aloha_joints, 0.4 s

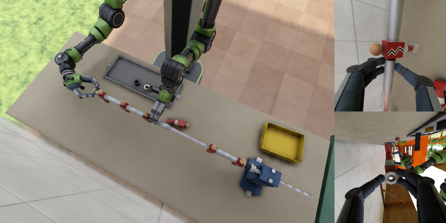R joints 15 22 66 -88 65 -3, 650 -127 127, 0 100 0, -100 0 -1, 24, tips 0 -20 145, 12 20 146, -12 21 147. L joints -3 8 114 -1 -100 2, 645 201 131, 88 0 -47, -47 0 -88, 17, tips 0 16 144, 12 -18 146, -12 -18 146. Torso joints 574. Base. Camera 838 361 889, -31 -16 -94, -45 89 -1
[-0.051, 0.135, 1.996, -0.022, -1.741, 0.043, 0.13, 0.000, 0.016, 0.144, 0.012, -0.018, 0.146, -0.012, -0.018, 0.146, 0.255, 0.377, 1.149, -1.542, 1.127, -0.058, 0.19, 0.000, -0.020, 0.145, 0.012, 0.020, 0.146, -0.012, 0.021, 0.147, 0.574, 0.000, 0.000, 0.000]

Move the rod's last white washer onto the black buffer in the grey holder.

[-0.051, 0.134, 1.997, -0.022, -1.741, 0.043, 0.02, 0.000, 0.003, 0.139, 0.012, -0.007, 0.142, -0.012, -0.007, 0.142, 0.335, 0.377, 1.295, -1.669, 1.394, -0.166, 0.07, 0.000, -0.014, 0.143, 0.012, 0.016, 0.146, -0.012, 0.015, 0.146, 0.574, 0.000, 0.000, 0.000]
